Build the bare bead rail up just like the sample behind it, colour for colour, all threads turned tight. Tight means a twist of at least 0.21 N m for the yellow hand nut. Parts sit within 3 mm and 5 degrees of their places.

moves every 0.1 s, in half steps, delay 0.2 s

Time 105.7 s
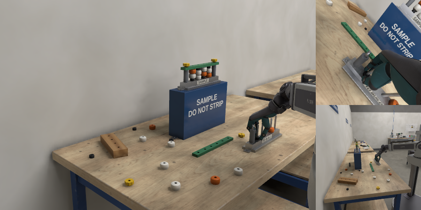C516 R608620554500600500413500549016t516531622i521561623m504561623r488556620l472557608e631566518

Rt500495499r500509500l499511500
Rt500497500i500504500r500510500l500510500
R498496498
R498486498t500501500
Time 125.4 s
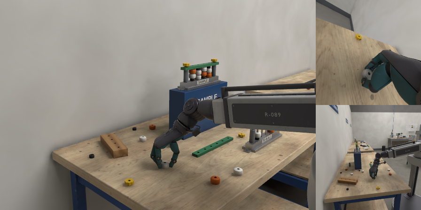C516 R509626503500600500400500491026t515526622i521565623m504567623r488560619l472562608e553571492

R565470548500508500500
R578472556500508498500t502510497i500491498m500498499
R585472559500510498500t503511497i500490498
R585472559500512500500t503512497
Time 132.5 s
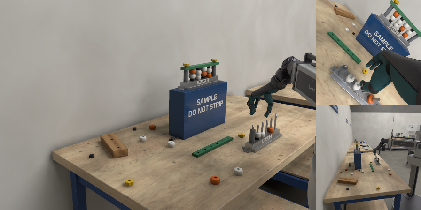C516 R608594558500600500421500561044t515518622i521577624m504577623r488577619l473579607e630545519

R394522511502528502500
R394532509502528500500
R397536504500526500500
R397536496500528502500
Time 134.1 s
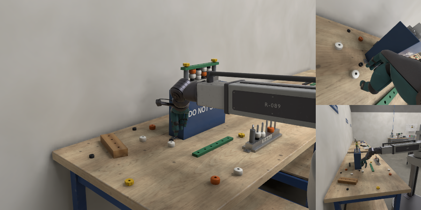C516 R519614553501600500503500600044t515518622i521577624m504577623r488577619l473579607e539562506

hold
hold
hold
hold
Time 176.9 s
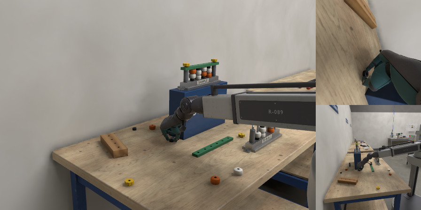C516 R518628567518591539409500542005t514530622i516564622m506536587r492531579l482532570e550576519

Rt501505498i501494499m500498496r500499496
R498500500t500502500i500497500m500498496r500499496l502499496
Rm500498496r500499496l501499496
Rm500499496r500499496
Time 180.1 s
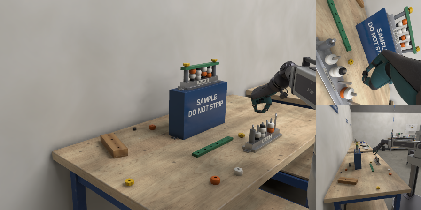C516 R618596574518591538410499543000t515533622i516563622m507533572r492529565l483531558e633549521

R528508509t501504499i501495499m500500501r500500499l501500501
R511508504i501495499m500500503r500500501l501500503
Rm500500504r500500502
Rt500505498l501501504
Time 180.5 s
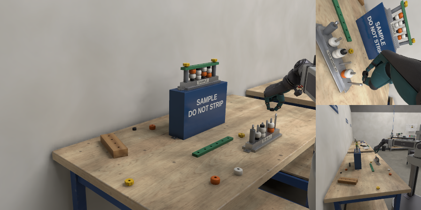C516 R631595577517591538409500542000t515532622i516562622m507533571r492529565l483531558e643549525

Rm500500502r499500501
hold
hold
R496498499
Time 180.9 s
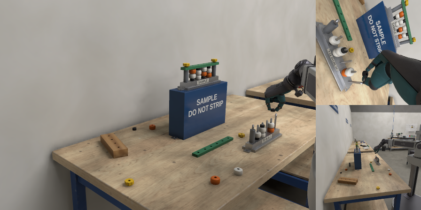C516 R631596577518591538409500542001t515532622i516562622m507533575r492529567l483531560e644549525

hold
hold
hold
R495508493
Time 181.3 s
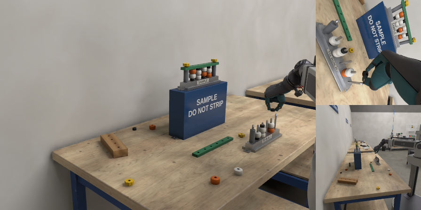C516 R631596577518591538409500542001t514532622i516562622m507533576r492529569l483531561e643549525

R493516485
R495520483
R495520487500498500500
R496518493
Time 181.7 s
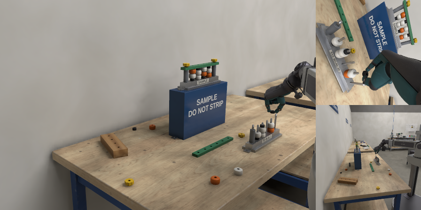C516 R630598575518591538409500542001t514532622i516562622m507533576r492529569l483531561e643551523

R498516498
R496516509
R495516515
R496512509
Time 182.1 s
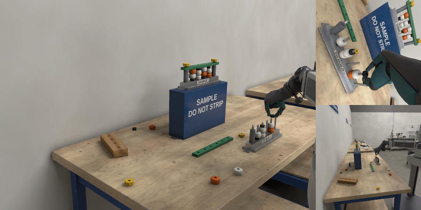C516 R630602574517591538409500541001t514532622i516562622m507533576r492529569l483531561e643554522

R498506498
hold
hold
hold
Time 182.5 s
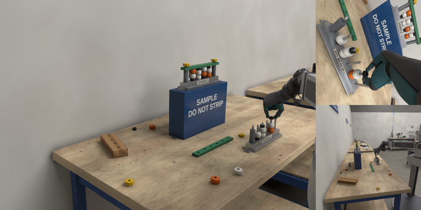C516 R630605576517591538409500541001t514532622i516562622m507533576r492529569l483531561e643556523

R498504500
R498510498
R498512500
R498514500t501504499i500497499m500500501
R498514500t500501500i500499500m500500501r500500499l500500501
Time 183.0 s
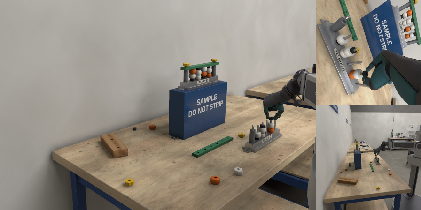C516 R630606575517591538409500541001t514532622i516562622m507533576r492529569l483531561e643557523

R498510500t500499500i500501500m500500499r501500500l499500500
R498506500m500500499r499500500l501500500
Rt500499500r499500500l501500500
Rt500499500i500501500r499500500
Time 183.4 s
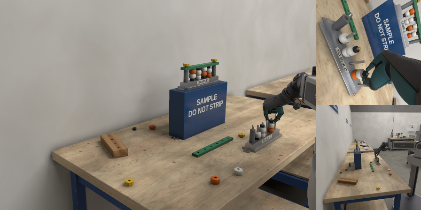C516 R630609576517591538409500541002t514531622i516564622m507533576r492529569l482531561e643559523

Rt500497500i500503500
hold
Rt501496500m500501503r500500502l500500502
Rm500502507r500501503l500500505
Ri499502500m500502507l500501504
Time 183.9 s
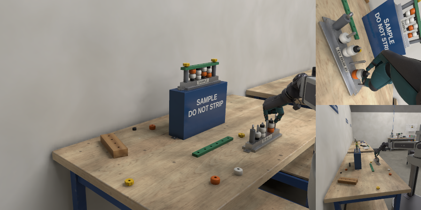C516 R630609576517591538409500541006t514528622i516566623m507533575r491529569l482531561e643560523

R498498498m500502508r500501503
R498488498r500501503l500501502
R498476500i500501500r500501503l500501503
R498462500m500501502r500501503
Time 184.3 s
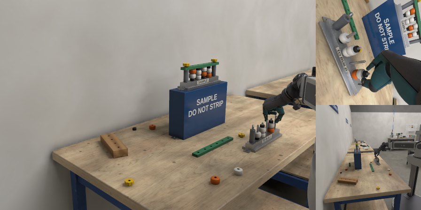C516 R630609576517591538409500541010t515526622i515568623m507535583r491530573l482531564e643560523

R498452500l500501502
R498456500r500500502l500501502
R498470500l500500504
R498486500
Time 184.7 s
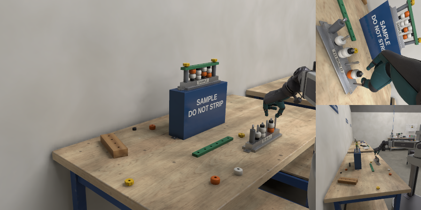C516 R630601576517591538409500541012t515526622i515569623m507536587r491531576l482532567e643553523

hold
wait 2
Rt500496501i500506500m499502504r500500501
Rt500486502i501517500m498510518r499504514l500501505
Rt500473502i503528498m497536533r496523535l497512523
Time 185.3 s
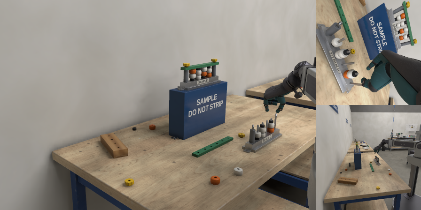C516 R630597576517591538409500541012t515526622i515569623m507536587r491531578l482532571e643550523

Rt500471500i503524497m497557532r495555542l492539534
Ri505519496m499553520r496569527l491559525
Rt500487498m501537505r499553508l493556507
Rm501518499r501524498l497532496
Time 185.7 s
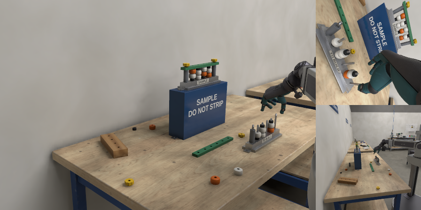C516 R630597576517591538409500541062t515503624i517593622m503566618r488551612l479543593e643550523

Rr501509498l499515494
R498496498l500507497
R498486500498500500500
R498476500494500503500
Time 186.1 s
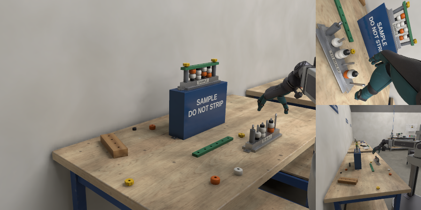C516 R630597576517591538409500541093t515491623i521603619m504604623r487603620l472597601e643550523

R498474502485502507500
R499480504476502511500
R499486506470500514500
R499490506466500515500
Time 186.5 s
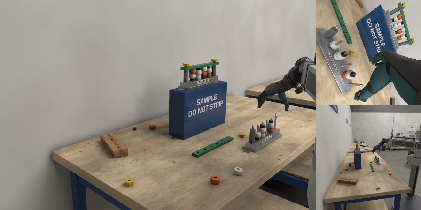C516 R630594575516592535409500542093t515490622i521603619m504605623r487606620l472602598e644546526

R499492504468500514500
R501494504472500514500t500502500i500499501m500499500r500498500l500499501
R500506502482500510500t500505500i500495502m500495500r500495500l500497502
R498516502489500504500t500508500i500492503m500492500r500492500l500494503
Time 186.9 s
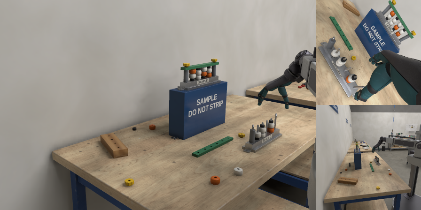C516 R630591576505599510409500542093t515490622i521603619m504605623r487606620l472602598e649542538

R498512500t500510500i500490503m500490500r500490499l500493504
Rt500510500i500490503m500489500r500490499l500492504
R498500498500500500500t500510500i500490502m500489500r500490500l500493503
Rt500510500i500489501m500489500r500490500l501493503
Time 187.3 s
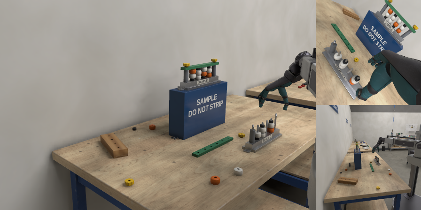C516 R630593576500600500409500542084t515498622i521595621m504597623r487597620l472596601e651544543

Rt500509499i500489500m500489499r500489500l501492503
Rt500507500i500491500m500488500r500488500l501491503
Rt500506500i500491500m500488500r500489500l500490502
Rt500506500i500495500m500495500r500495500l500489502 B502498500
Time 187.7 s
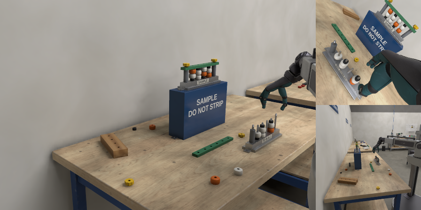C516 R630593576500600500409500542062t515508622i521584623m504586623r487586620l472588605e651544543

Rt500507500i500495500m500496500r500495500l500496501 B510490500
Rt500508500i500496500m500497500r500496500l500498500 B521480500
Rt500497500m500499500l500498500 B529473500
Rt500503499i500495500m500496500 B528474500
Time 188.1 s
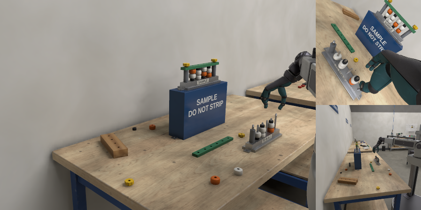C516 R629592577500600501409500542042t515517622i521574623m504574623r487575619l472575608e650544545

Ri500499500m500499500 B521480500
Rt500503500 B509491500
Rt500506499i500499499m500499499
Rt500503500i500501500m500501500
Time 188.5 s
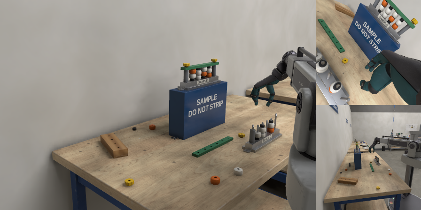C516 R623594593500600500409500542035t515520622i521569623m504570623r488572619l472574607e644544560

hold
hold
hold
hold
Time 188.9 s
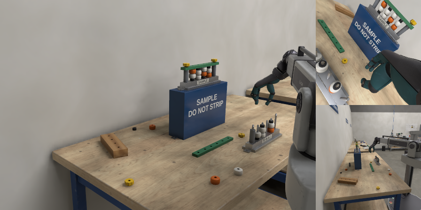C516 R623593592500600500409500542031t515524621i521570623m504570623r488571619l472573608e644544560

hold
R489490498500502500500
R476480494
R452474483500504500500
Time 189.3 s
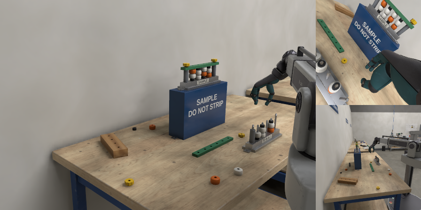C516 R623593593500600500409500542032t515524622i521571623m504571623r488571619l472573608e644544560

R426472474500506500500
R408474467
R401478464500504500500
R397478461500504500500
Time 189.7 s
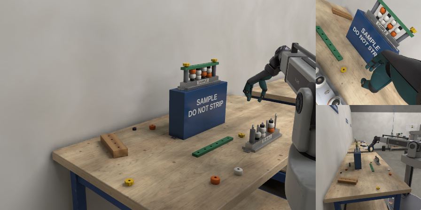C516 R611587589500600500411500545032t515524622i521571623m504571623r488571619l472573608e635540556

R398480459500504500500
R400482457500504502500
R402480456500504502500
R403478454500504502500
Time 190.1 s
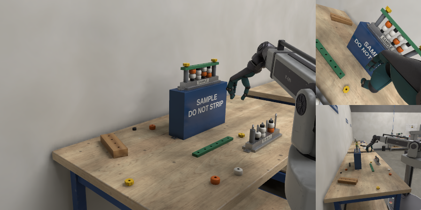C516 R589583580501600500412501548032t515524622i521571623m504571623r488571619l472573608e617536546

R404478449500504502500
R404478449500504500500
R404478448500506500500
R404480449500506502500
